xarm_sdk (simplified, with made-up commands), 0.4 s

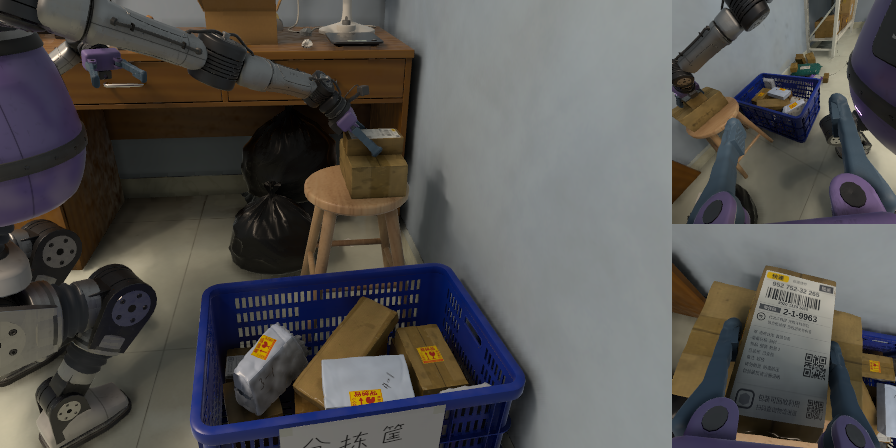R 758 -428 563, 54 -47 -70, -69 -72 -6, 95. L 335 35 736, -14 -95 -28, -99 13 4, 100. Camera -276 -1123 998, 69 54 -49, 62 -78 1
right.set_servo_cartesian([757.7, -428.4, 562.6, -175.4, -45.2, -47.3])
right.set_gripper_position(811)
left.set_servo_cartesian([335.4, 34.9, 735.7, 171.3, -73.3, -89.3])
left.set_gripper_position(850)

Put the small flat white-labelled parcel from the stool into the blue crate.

right.set_servo_cartesian([757.8, -429.2, 573.7, -175.5, -45.2, -47.3])
right.set_gripper_position(791)
left.set_servo_cartesian([335.3, 34.8, 735.7, 171.3, -73.2, -89.3])
